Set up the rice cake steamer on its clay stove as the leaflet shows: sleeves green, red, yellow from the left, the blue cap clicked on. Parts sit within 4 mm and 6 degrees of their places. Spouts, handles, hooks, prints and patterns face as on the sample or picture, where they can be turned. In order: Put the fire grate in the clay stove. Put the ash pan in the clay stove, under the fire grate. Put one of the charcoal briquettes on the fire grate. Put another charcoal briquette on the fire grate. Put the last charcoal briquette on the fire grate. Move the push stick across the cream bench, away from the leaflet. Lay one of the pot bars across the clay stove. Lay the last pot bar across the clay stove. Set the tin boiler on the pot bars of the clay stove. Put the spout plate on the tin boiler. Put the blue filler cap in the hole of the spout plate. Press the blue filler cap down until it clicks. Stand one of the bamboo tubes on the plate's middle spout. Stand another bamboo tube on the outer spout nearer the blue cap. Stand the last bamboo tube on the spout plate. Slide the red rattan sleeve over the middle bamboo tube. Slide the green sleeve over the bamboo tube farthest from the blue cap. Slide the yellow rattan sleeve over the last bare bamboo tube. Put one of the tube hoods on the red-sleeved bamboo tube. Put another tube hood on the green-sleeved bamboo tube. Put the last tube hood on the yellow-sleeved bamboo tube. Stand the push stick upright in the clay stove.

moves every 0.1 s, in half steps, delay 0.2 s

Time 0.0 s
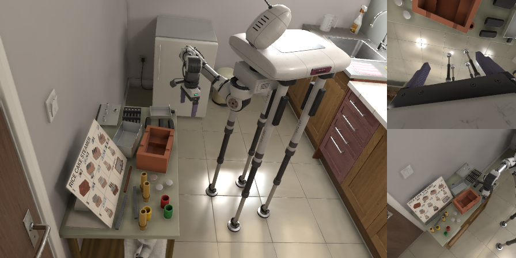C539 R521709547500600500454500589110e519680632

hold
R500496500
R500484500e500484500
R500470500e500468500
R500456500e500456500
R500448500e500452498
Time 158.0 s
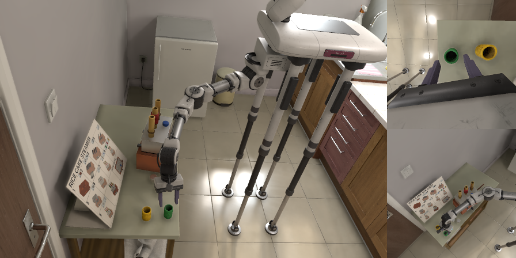C539 R508762445508596475405500469056e526691547

R502520494
R505532490
R503538490
R503536490
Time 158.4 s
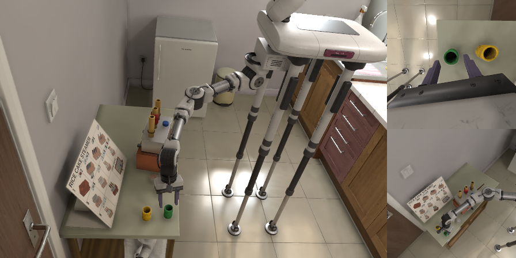C539 R508765444508596475405500469056e527694545

R502528494500500500479
R500514496
hold
R500500500
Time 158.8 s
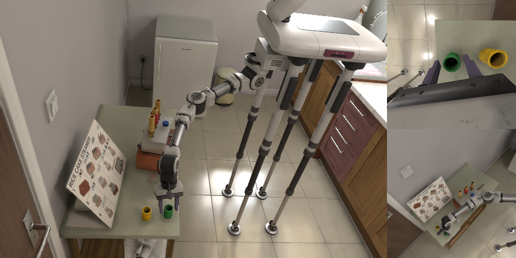C539 R508771443508596475405500469056e530697543

hold
hold
R500498500
R500486502
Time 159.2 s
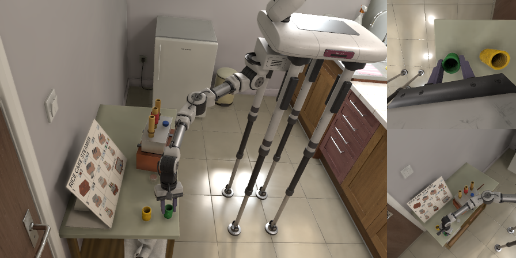C539 R508771443508596475405500469037e530697543

R497470508e487478513
R495442516e476462524
R490416523e471450536
R490392529e469438540
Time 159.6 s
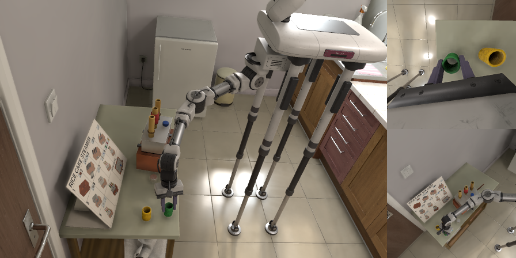C539 R508765444508596475405499469037e527693545

R487380537
R482380551504500500500
R475384564508502501500e476434552
R471392576510504503500e480428559
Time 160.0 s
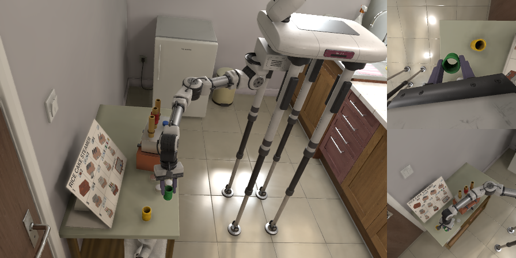C539 R506742452507597475405499469037e521681555

R468398582510504503500
R464404590512504503500
R461410594514504503500
R461414600514504503500e494446564
